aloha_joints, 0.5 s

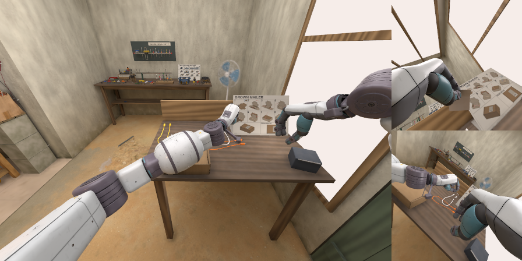R joints 69 67 -20 124 66 -78 28, 663 -332 1124, 16 4 -99, 95 25 16, 24, tips 21 36 154, 30 80 155, 6 80 155. L joints 88 13 -66 83 -22 -32 76, 938 -220 1067, 74 -42 -53, -46 26 -85, 0, tips 21 -50 152, 25 -65 154, 9 -56 79. Torso joints 437. Base. Head 0 31. Camera 227 1 1413, 85 0 -52, 0 -100 0
[1.539, 0.227, -1.153, 1.452, -0.376, -0.553, 1.332, 0.00, 0.021, -0.050, 0.152, 0.025, -0.065, 0.154, 0.009, -0.056, 0.079, 1.202, 1.172, -0.353, 2.173, 1.151, -1.357, 0.487, 0.20, 0.021, 0.036, 0.154, 0.030, 0.080, 0.155, 0.006, 0.080, 0.155, 0.437, 0.000, 0.000, 0.000, 0.000, 0.550]

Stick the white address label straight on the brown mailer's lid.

[1.538, 0.227, -1.153, 1.452, -0.378, -0.555, 1.332, 0.00, 0.023, -0.062, 0.148, 0.027, -0.050, 0.148, 0.009, -0.056, 0.078, 1.201, 1.171, -0.353, 2.174, 1.149, -1.355, 0.488, 0.20, 0.021, 0.036, 0.154, 0.030, 0.081, 0.155, 0.006, 0.080, 0.154, 0.437, 0.000, 0.000, 0.033, 0.000, 0.550]
